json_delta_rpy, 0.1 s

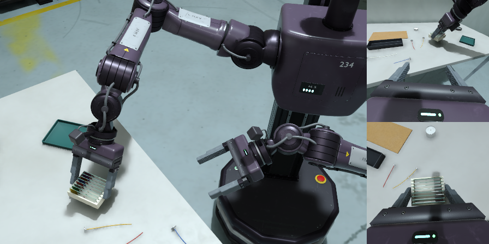R 521 -573 54, 52 -15 -84, -29 -96 0, 85. L 462 -295 78, 35 -84 -41, -92 -39 0, 95. Camera 1018 -276 826, -69 -10 -71, -16 99 1

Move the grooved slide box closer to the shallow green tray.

{"right": {"position": {"x": 0.1, "y": 11.1, "z": 0.3}, "rotation": {"roll": 0.0, "pitch": 0.0, "yaw": 3.9}, "grip": 0.73}}
